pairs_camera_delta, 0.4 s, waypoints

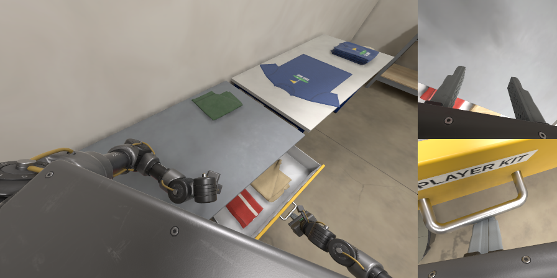R 434 399 781, 0 10 100, 83 -56 6, 0. L 20 202 671, 15 21 97, 32 -93 15, 62. Base. Head 20 54. Camera 1553, 0 -58 -81

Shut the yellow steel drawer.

R: position x=-34 y=-34 z=+24 rotation rx=+0.1 ry=-0.1 rz=+0.1 | L: position x=+0 y=+0 z=+1 rotation rx=-0.1 ry=+0.0 rz=+0.0 | base forward=+0 left=+0 turn_left=+0.0 | head pan=-0.2 tilt=+0.0
